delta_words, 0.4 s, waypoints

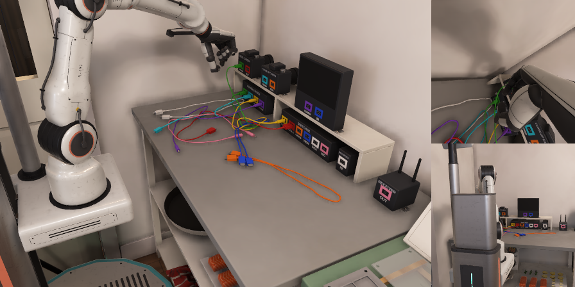R 19 484 1410, 27 96 3, 41 -15 90, 10, tips 24 44 155, 25 90 156, 9 62 105, -14 57 94, -31 55 85. Base. Camera 1504, 0 51 86, 100 1 0

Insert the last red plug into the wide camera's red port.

R left 14 down 18 near 46 tipaway 6 cw 23 tipleft 8 close 1t500500500i500500500m500500500r500500500l500500500 B500500500
